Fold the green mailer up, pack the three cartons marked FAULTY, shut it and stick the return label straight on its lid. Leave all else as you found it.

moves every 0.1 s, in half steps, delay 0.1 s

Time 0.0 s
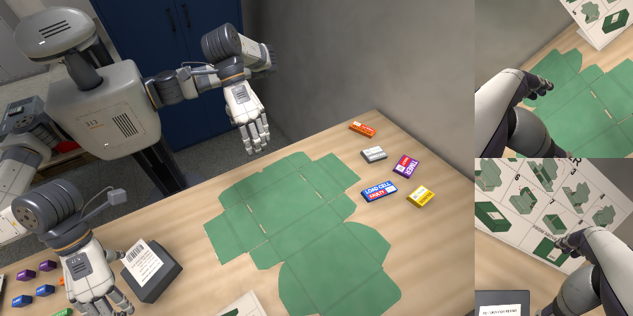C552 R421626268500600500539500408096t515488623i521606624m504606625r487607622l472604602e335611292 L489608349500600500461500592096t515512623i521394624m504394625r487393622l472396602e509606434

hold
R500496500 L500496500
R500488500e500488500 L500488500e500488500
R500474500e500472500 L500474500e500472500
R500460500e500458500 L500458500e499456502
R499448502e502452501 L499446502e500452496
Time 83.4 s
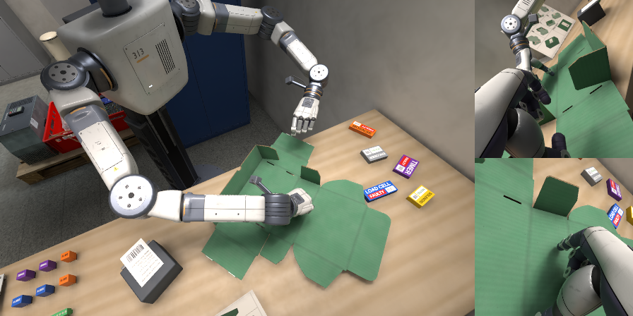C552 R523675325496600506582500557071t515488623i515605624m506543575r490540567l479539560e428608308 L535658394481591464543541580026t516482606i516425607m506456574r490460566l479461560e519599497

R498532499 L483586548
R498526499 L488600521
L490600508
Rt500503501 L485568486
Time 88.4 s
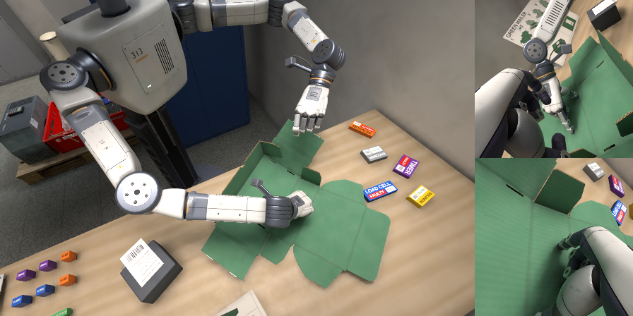C552 R524678325497600506582500557072t515487622i515605624m506543575r490540567l479539560e430610311 L532627366489597479546524585026t516482607i516425608m506457574r490460566l479461560e529579473

Ri500487503
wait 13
Rt498506501
hold
hold
hold
hold
hold
hold
Ri501487503
hold
hold
hold
hold
hold
hold
hold
hold
hold
hold
Li500499501
Lt501503506i500494508m500500508
Lt503512515i502484516m499491529
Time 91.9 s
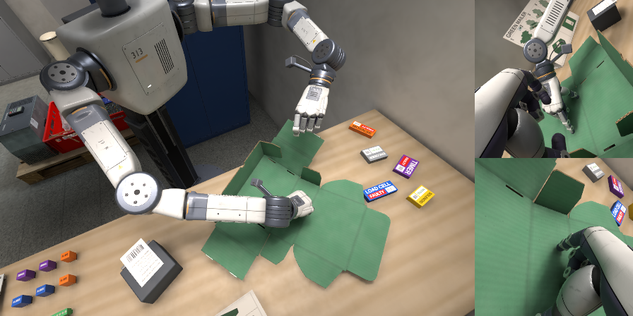C552 R524678326497600506582499557072t515487622i515604624m506543575r490540567l479539560e429610311 L532627366489597479546524585027t516482607i516424609m506457574r490460566l479461560e529579473

Lt500523516i504475514m499463546
Lt500526510i505477507m500440540
Li506488501m501453522
Lt499507500i504496500m501473503
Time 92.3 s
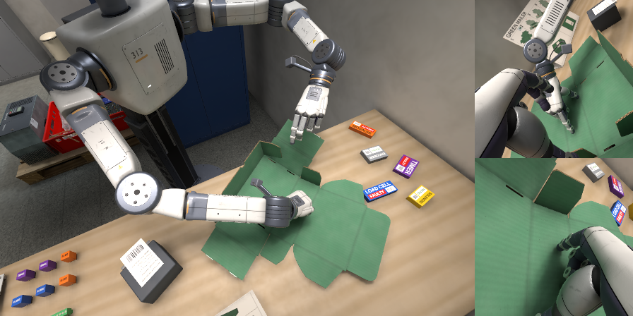C552 R524678326497600506582499557072t515487622i515604624m506543575r490540567l479539560e429610311 L532627366489597479546524585088t517507624i520396624m505412625r490460566l479461560e529579473

Lt498503499m501489499
hold
hold
hold
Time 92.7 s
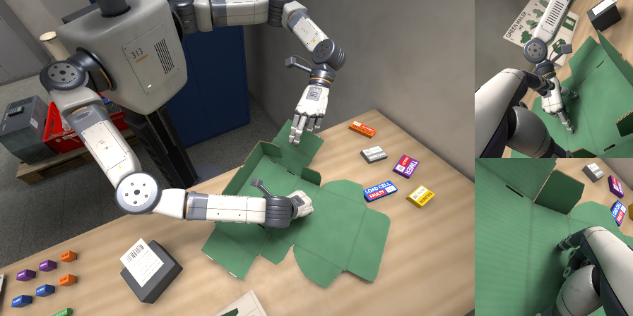C552 R524678326497600506582499557072t515487622i515604624m506543575r490540567l479539560e429610311 L532627366489597479546524585096t515513623i523395625m506394625r490460566l479461560e529579473

hold
R495510497t500516503i500483503 L478534471509492496500
R492496498499498502500t500519501i500482498 L453566442519486491500
R492484498t501518497i500484496 L435586422526484487500
R491476495t500513491i500488489e494480483 L435586422525484485500
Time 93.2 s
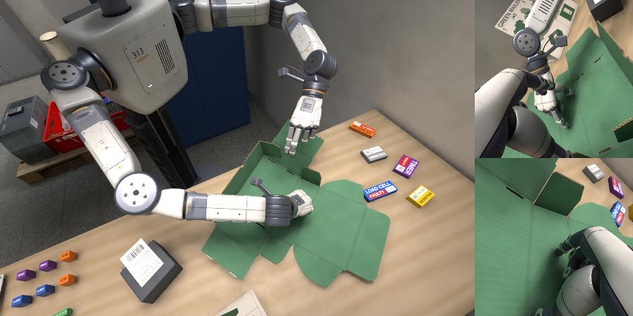C552 R524677326496600506582500557051t515501624i515590624m506543575r490540567l479539560e429609310 L527635360493599486542516589096t515513623i524395625m506394625r490460566l479461560e529579469

R494466499500498500500t501511484i501489485 L444584441519486488500
R495462501t501510487i501491488 L457582463512490491500
R492462498499496497500t500506498i500496500m500500499r500500499l500500499 L473582482508496495500
R489466487500496493500t501516496i502487496m500500497r500500497l501500498 L483584490
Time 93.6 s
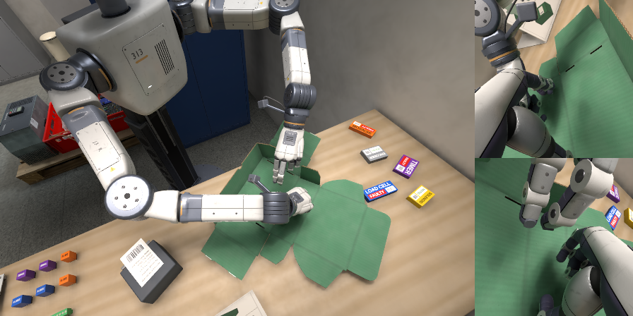C552 R522671325496600505582500558029t516516609i516576609m506543575r490540567l479539560e427606307 L517650350501600498535502594096t515513623i524395625m506394625r490460566l479461560e528576452

R482466471501496487500t499501500i500500499m500501500r500500499l500500499 L487584495500502500500
R476466462501496482500t500509496i501491494m500500499r500500498l500501498 L488580497
R471466459501496479500t500494498i499507499m500500502r500500501l500500501 L484568504498504499500
R471468459499496478500m500500501 L484560511500504500500
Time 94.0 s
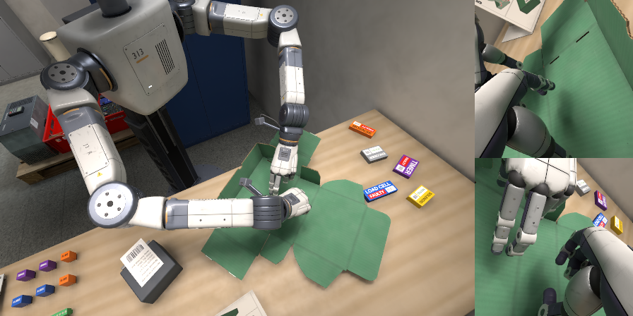C552 R519664320505600505580493560017t516524608i517569607m506544573r490540564l478539558e420604302 L514666349501600499536501593096t515513623i524395625m506394625r490460566l479461560e527584447

R474472457500496477500r500500502 L486550512500504500500
R476480454501496475500 L491548511500504500500
R481494449502498473500 L495542504
R484504444501500470500e451524497 L499540502
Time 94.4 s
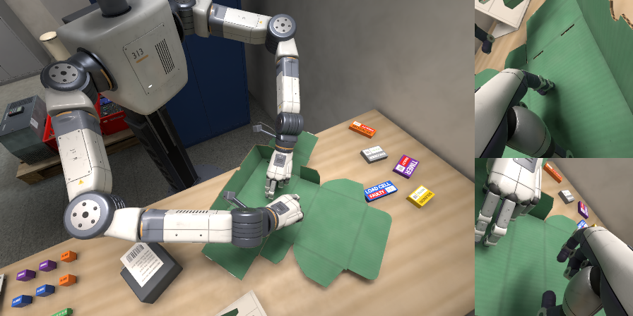C552 R515659311521598506576480562026t516519607i516576607m506544574r490540566l479539560e409606298 L512676351501600499539501592096t515513623i524395625m506394625r490460566l479461560e526590446

R485510442500500468500e458528501 L498528499
R485512438500502468500 L500530504
R489514440501500466500 L500530504
R491514441501500470500 Lt501498501m500498502
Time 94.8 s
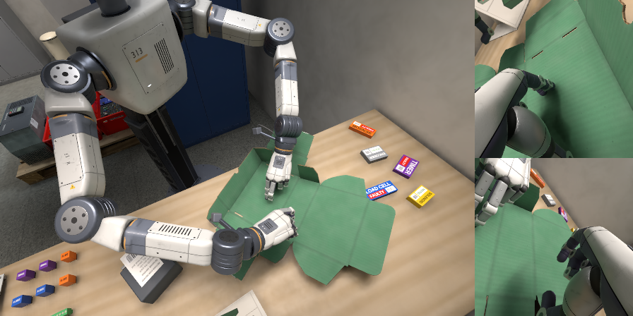C552 R512659301541591506570465562026t516518606i516576607m506544574r490540566l479539560e401611298 L512677351501600496539503592096t514514622i524395625m507395624r490460566l479461560e525593446

R496512460501500479500
Lt501496501m499496502
hold
Lt501496501
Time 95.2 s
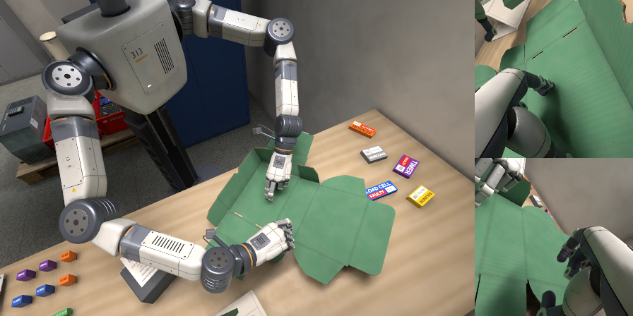C552 R511660295552585506565456562026t516518606i516576607m506544574r490540566l479539560e398616300 L512677351501600495539504592096t514514622i524395625m507395625r490460566l479461560e525594447

Lt502495502m499496502
hold
Lt502495502m499495501
R504506493 Lt502495502
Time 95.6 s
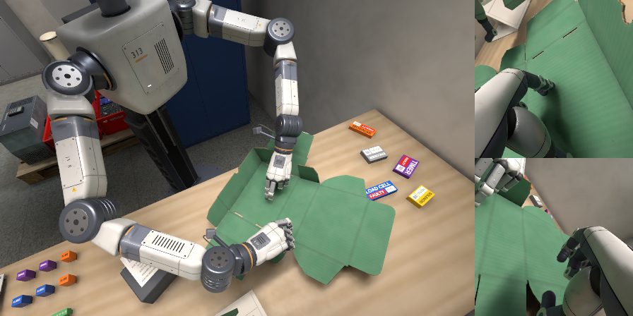C552 R511660295552585506565456562026t516518606i516576607m506544574r490540566l479539560e398616300 L512677351501600495539504592096t515513623i524395625m507395626r490460566l479461560e525594447

R505508491
Lt502495502
R505506496 L499532502m498495500
Lm498494500
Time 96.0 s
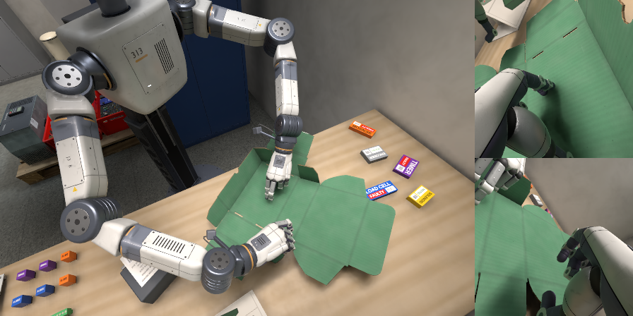C552 R512661294552585506565456562026t516518606i516576607m506544574r490540566l479539560e398617300 L512677351501600495539504592096t515513623i524395625m507395625r490460566l479461560e525594447

hold
R503510490498504499500
R498534464491522492500 Lt502494502
R493562438481540484500
R495592441483536485500 Lm498493500
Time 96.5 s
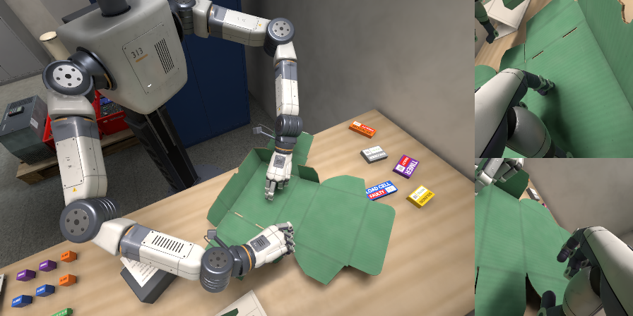C552 R511664291554584498569456558026t516518606i516576607m506544574r490540566l479539560e397618300 L512677351501600495539504592096t515513623i524395625m507394625r490460566l479461560e525594447

R507596469
R525572505498504499500e533532531 Lm498493500
R532532528e523508511
R515488537499498502500
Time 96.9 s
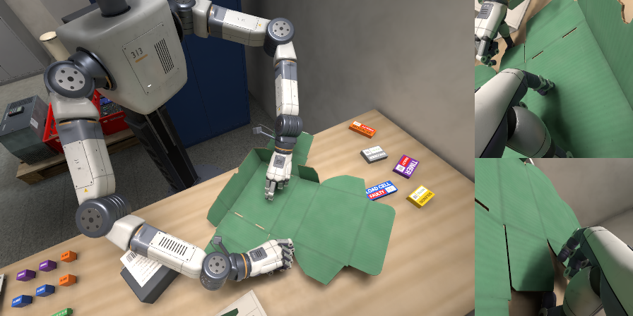C552 R513677287558580486573456552026t515518606i516576607m506544574r490540566l479539560e397627307 L512677351501600495539504592096t515513623i524395625m506394625r490460566l479461560e525594447

R494464538502494501500 Lt503494502m498493500
R482446538501490503500
R485448549501488503500t502500500
R500458558499486506500
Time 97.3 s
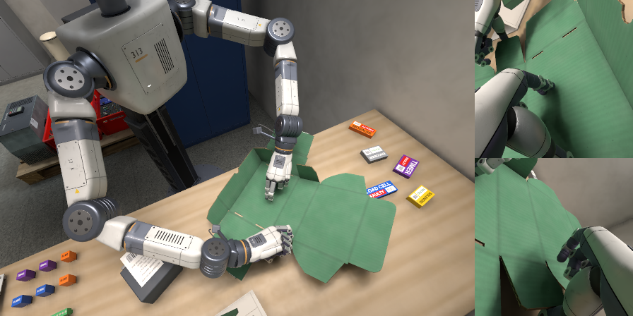C552 R512670295557581489571457555027t515518607i516576607m506544574r490540566l479539560e393623304 L512677351501600496539504592096t515513623i524395625m506394625r490460566l479461560e525594447

R517472561500486507500
R536484561503486511500e539472488
R546500560505486512500e555482497
R552518554506488513500t501501499
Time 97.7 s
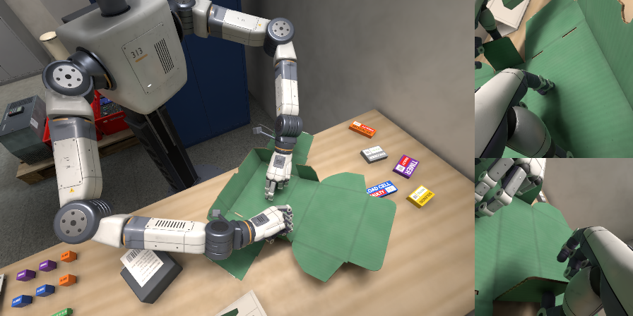C552 R515664307554584494568461562027t517518607i516576607m506544574r490540566l479539560e393618300 L512677351501600496539503592096t515513623i524395625m506393625r490460566l479461560e525594447

R553536545507492511500t500501499
R549552536507496509500
R542558527
R526546515
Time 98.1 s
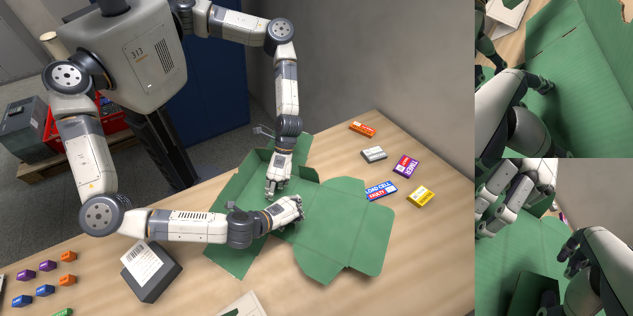C552 R523671317548587500568463564026t517518606i516576607m506544574r490540566l479539560e406619303 L512677351501600496539504592096t515513623i524395625m506393625r490460566l479461560e525594447

R512524503502500501500t501500500 Lt502493502
hold
hold
Lt503493502
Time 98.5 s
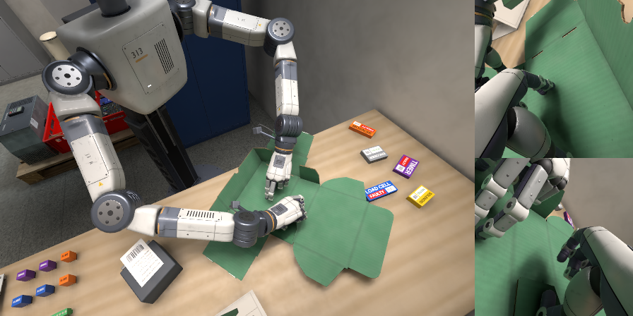C552 R525674318548588500568463564026t517519606i516576607m506544574r490540566l479539560e410621307 L512677351501600496539503592096t515513623i524395625m506393625r490460566l479461560e525594447

R503502495
R497490489
R489472484 Lm498495500
R475446483498502499500t500499501e462464462
R462426485e447450452
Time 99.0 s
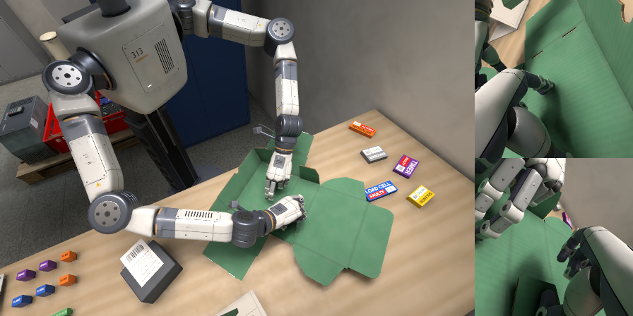C552 R524672317548588500568463564026t517519606i516576607m506544574r490540566l479539560e408620305 L512677351501600496539503592096t515513623i524395625m506393625r490460566l479461560e525594447

R452418488501502498500t499500500e436444451
R440426488504504500500t499500500
R416450485512512503500
R401472483519518504500
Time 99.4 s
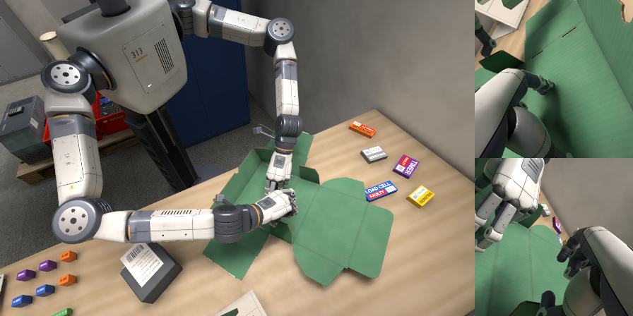C552 R515657316549587499568462562027t517518606i516576607m506544574r490540566l479539560e397610296 L512677351501600496539503592096t515513623i524395625m506393625r490460566l479461560e525594446

R425494486517514503500
R470500492
hold
R508506495501500503500 Lm499496500
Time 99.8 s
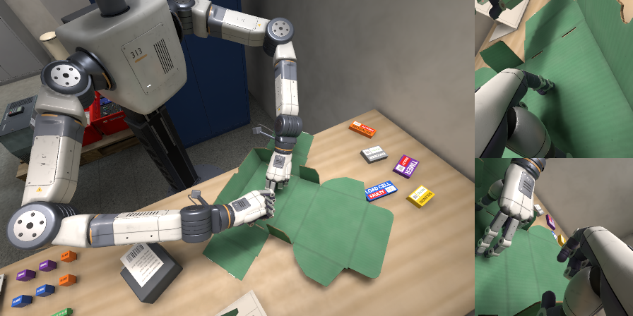C552 R500652314548588503574458553027t516518607i516576607m506544574r490540566l479539560e382606293 L512677351502600496539503592096t515513623i524395625m506393625r490460566l479461560e525594447

R505506496
Lt503492502
hold
Lt503492503m498496501
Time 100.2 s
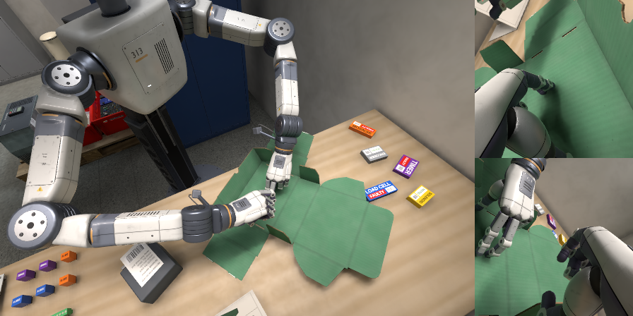C552 R501653314547588503574459553027t516518607i516576607m506544574r490540566l479539560e382606293 L512677351502600496539503592096t515513623i524395625m506393625r490460566l479461560e525593446

hold
hold
R457500493511510502500
R411498494519520504500 Lt502492502
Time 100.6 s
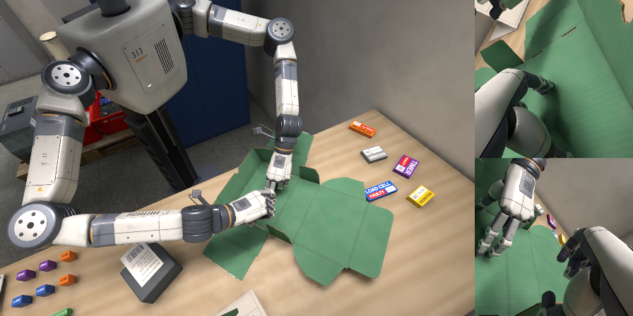C552 R501653314547588503574459553027t516518607i516576607m506544574r490540566l479539560e382606293 L512677351501600496539503592096t515512623i524395625m506393625r490460566l479461560e525593446

R376500506524526503500e378442495
R380506527522526499500e391436501 Lt502491502m498497501
R402510533519524499500e415438503
R422508533516518500500e438440503
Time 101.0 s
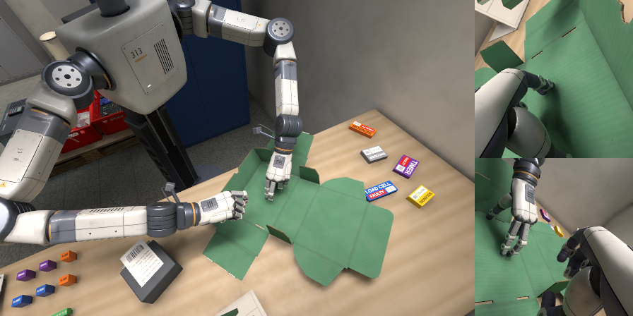C552 R478652317548588507582453533027t516518607i516576607m506544574r490540566l479539560e363597292 L512677351502600496539503592096t515513623i524395625m506393625r490460566l479461560e525594447

R434506526514516499500e462440501
R426520531512522495500e462452505 Lt503492502
R412538539512532488500 Lt502493502
R436566530509528489500
